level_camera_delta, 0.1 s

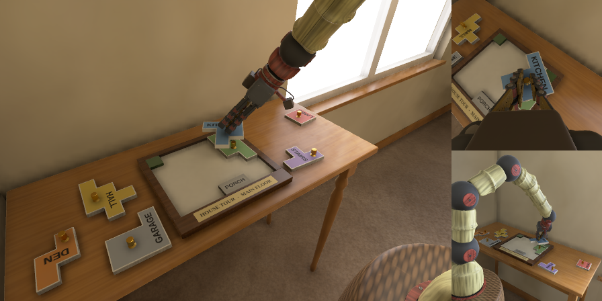R -1 412 668, -58 80 15, 25 0 97, 15. Camera 526, -1 61 79, 100 2 0

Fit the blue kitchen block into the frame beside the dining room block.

R469500498500473500486
